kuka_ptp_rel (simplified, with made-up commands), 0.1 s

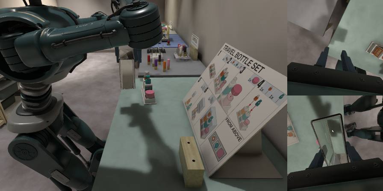R joints 100 18 -79 114 -74 100 11, 322 -16 219, -1 -2 -100, -100 5 1, 57. L joints 89 67 -87 114 90 -92 -130, 409 301 122, 0 1 -100, 6 -100 -1, 36. Torso joints 394. Base. Camera 283 -741 428, 13 88 -46, 99 -15 -2

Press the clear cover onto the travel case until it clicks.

R: PTP_REL {A1 0.68, A2 -3.82, A3 -0.04, A4 -3.14, A5 0.06, A6 -0.06, A7 0.98}
R: GRIP(50.8)
